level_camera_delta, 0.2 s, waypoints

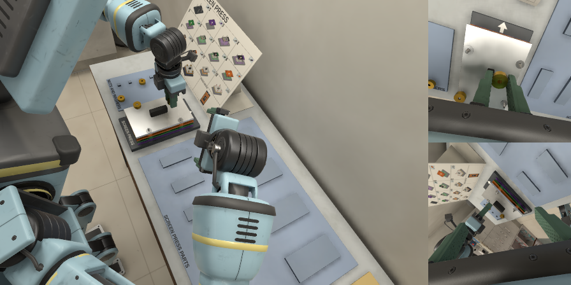R 36 530 364, -22 73 65, -20 62 -76, 110. L -68 663 587, 1 100 0, 51 -1 -86, 23. Base. Camera 1631, 9 83 55, 99 -10 0

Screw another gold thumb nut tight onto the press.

R500500500 L516493485500481500494 B500500500
